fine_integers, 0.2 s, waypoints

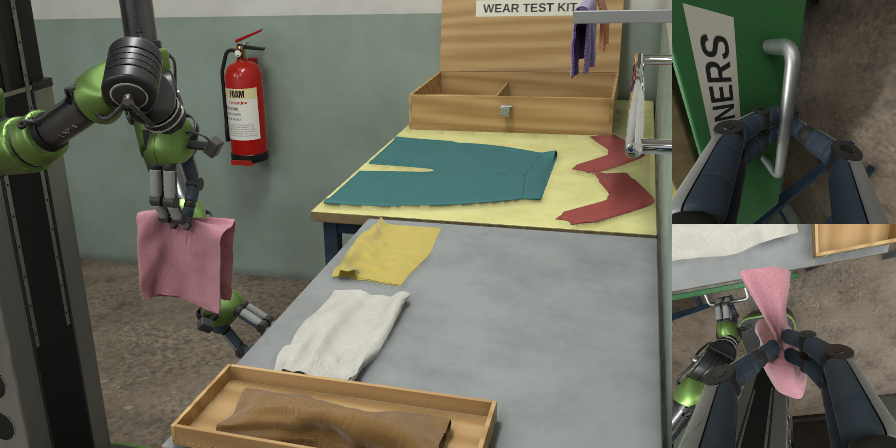R 372 -190 1013, 0 0 -100, -8 -100 0, 1, tips 0 -12 145, 12 6 147, -12 6 147. L 409 -1 697, 79 -1 -62, -62 0 -79, 0, tips 0 8 143, 12 -4 145, -12 -4 146. Base. Camera 974 -1205 1405, -32 89 -34, 95 32 -5
37206,-19014,101337,-31377,1295,16,95,0,-1232,14511,1151,584,14677,-1152,563,14684,40914,-62,69711,-16756,16866,-8226,0,0,836,14327,1152,-429,14535,-1152,-400,14551,0,0,0

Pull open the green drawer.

37132,-18987,101373,-31378,1301,-9,0,0,1040,13330,1151,-1216,13800,-1152,-1161,13791,39587,-37,69949,-16761,16875,-8214,0,0,-888,13386,1152,842,13866,-1152,931,13859,2,3,0
